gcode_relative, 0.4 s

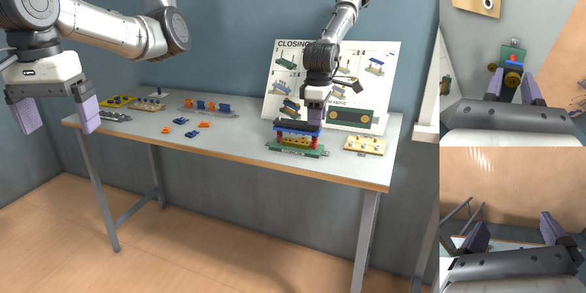R 547 -256 1118, 0 0 -100, 0 -100 0, 94. L 67 183 914, 0 0 -100, 95 -31 0, 36. Base. Camera 968 80 1304, -87 -18 -47, -16 98 -8

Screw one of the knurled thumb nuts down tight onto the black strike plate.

T2 G91 G1 X-0.6 Y-0.3 Z-0.1 A0.2 B0.4 C21.8 S1.9
